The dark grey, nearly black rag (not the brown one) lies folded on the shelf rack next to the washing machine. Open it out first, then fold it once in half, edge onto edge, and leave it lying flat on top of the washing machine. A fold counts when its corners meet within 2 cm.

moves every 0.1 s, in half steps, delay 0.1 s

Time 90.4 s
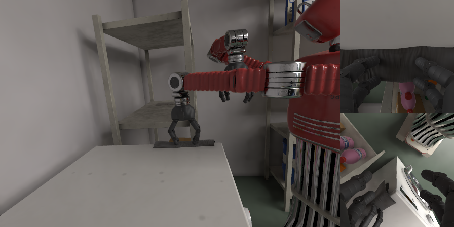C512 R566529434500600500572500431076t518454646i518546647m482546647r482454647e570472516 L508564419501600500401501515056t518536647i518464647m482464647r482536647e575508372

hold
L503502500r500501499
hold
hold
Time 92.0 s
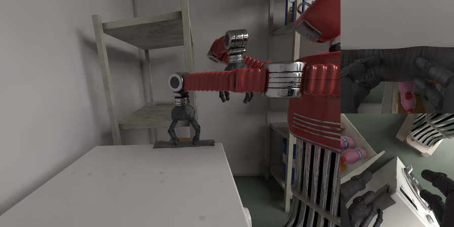C512 R566529434500600500572500431076t518454646i518546647m482546647r482454647e570472516 L508564419501600500401501515056t518536647i518465647m482464647r482536647e575508372

L498502484i500498500
L495502464
L493502443t500499500
L492502432
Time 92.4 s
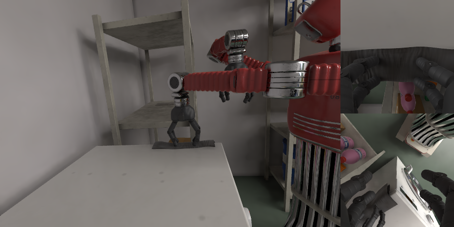C512 R566529434500600500572500431076t518454646i518546647m482546647r482454647e570472516 L507564414500600500401500515058t518537647i518463647m482464647r482536647e574508368

L490502426
L488502420i500501500
L489502418
L490502423
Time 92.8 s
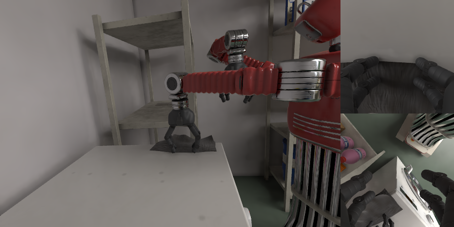C512 R566529434500600500572500431076t518454646i518546647m482546647r482454647e570472516 L505564399500600500401500515057t518536647i518463647m482464647r482536647e573508355

L491502424
L490502426
L492502436m500500499r500500499
L495502449
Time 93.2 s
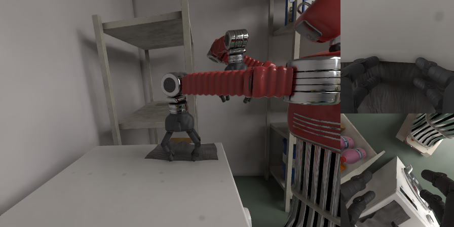C512 R566529434500600500572500431076t518454646i518546647m482546647r482454647e570472516 L502564384500600501401500515056t518536647i518464647m482464647r482536647e574508345

L499502471
hold
Lm500500501r500500501
hold
L502498499
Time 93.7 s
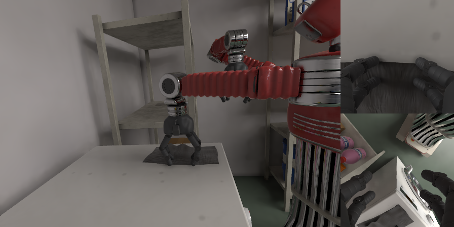C512 R566529434500600500572500431076t518454646i518546647m482546647r482454647e570472516 L502564379500600500401500515056t518536647i518464647m482464646r482536646e574508341

L502484499
L501466502t500502500i500499500m500498501r500502501
L504444509496500501500t500505500i500495500m500495500r500506500
L507432517491500502500t500509500i500492500m500492500r500509500
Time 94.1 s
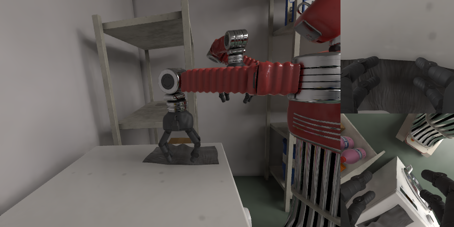C512 R566529434500600500572500431076t518454646i518546647m482546647r482454647e570472516 L502560379500600500401501515057t518537647i518464647m482463647r482537647e574506341

L511420524487500502500t500511500i500489500m500489500r500511500
L513418528484500502500t500511500i500488500m500488500r500511500
L514414532482500503500t500511500i500488500m500488500r500512500
L514420532482500503500t500511500i500488500m500488500r500512500
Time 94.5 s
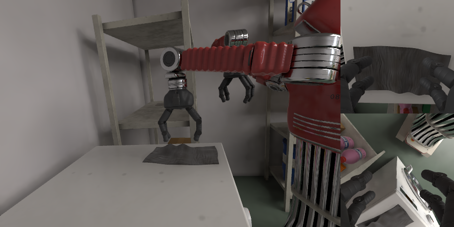C512 R566529434500600500572500431076t518454646i518546647m482546647r482454647e570472516 L504544384499599490401501515082t518549647i518451647m482451647r482549647e575497348

L512434526484500502500t500511500i500488500m500488500r500512500
L510448520488500501500t500512500i500488500m500488500r500511500
L506468511493500500500t500511500i500488500m500489500r500511500
L504486505t500511499i500489499m500489499r500511499
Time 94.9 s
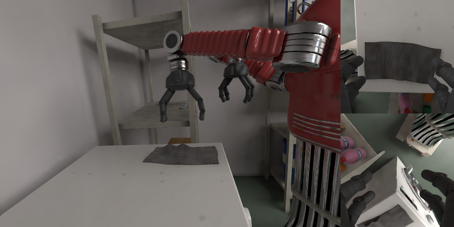C512 R566529434500600500572500431076t518454646i518546647m482546647r482454647e570472516 L506531389498598480401501515111t518564647i518437647m482437647r482563647e577490360

Lt500507500i500491499m500491499r500509499
Lt500505500
Lr500503500
hold
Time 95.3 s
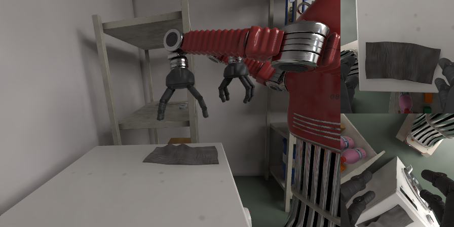C512 R566529434500600500572500431076t518454646i518546647m482546647r482454647e570472516 L506531389498598479401501515126t518573647i518426646m482426646r482574646e577489362

L501500502t500496500i500503500m500503500r500497500
L496518508504500499500t500492500i500507500m500507500r500493500
L492540516510500500500t500489500i500509500m500509500r500490500
L486562525514500499500t500491500i500506500m500506500r500494500
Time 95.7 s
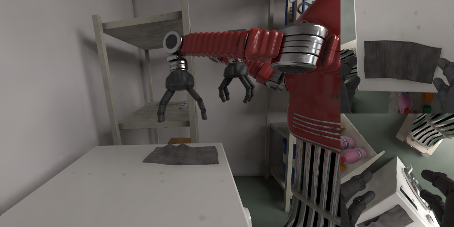C512 R566529434500600500572500431076t518454646i518546647m482546647r482454647e570472516 L505534390498598481401501515121t518568647i518431646m482431646r482569647e577490362

L484574529518500497500t500499500i500506500m500506500r500495500
L484580532518500497500t500501500i500505500m500504500r500496500
L484578529516500498500t500501500
L488570524514500499500t500498500
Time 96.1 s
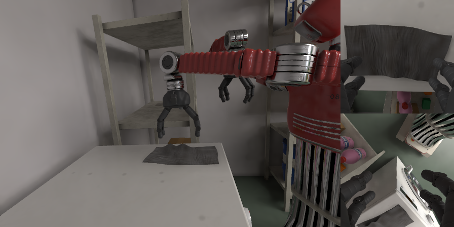C512 R566529434500600500572500431076t518454646i518546647m482546647r482454647e570472516 L502550397500600493401501515110t518564647i518438646m482438646r482562647e575499364

L491556519510500500500i500505501m500506501r500495501
L496542511506500501500t500490502i500516502m500517502r500484502
L498530504503500500500t500499500i500499500m500499500r500501500
L500520500m500495499
